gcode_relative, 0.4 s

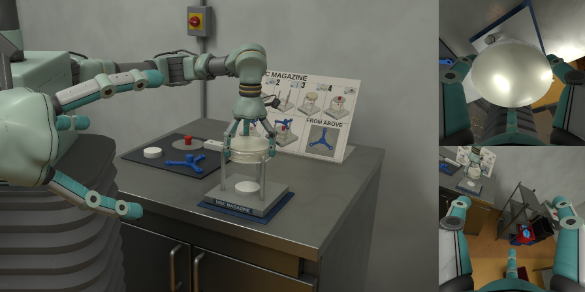R 317 -419 1331, 68 68 -25, 71 -71 1, 142, tips 0 -82 147, 71 41 147, -71 41 147. L 521 281 1059, 0 -1 -100, 88 -48 0, 119, tips 0 68 147, 59 -34 147, -57 -33 147. Base. Camera 420 -897 1496, 2 94 -34, 100 -2 1

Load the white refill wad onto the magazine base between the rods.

T2 G91 G1 X0.4 Y-0.4 Z-46.0 A0.0 B0.0 C0.0 S103.1
